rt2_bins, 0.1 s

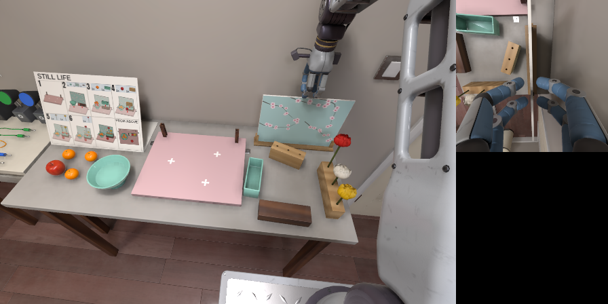R 850 -18 273, 0 0 -100, 100 0 0, 19, tips 18 -20 145, 18 15 145, -18 15 145, -18 -15 145. Base. Camera 194 198 703, 64 7 -77, 10 -99 0

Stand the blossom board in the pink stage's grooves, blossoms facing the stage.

0 128 128 121 128 128 128 200 128 128 128 128 128 128 128 128 128 128 128 128 128 128 128
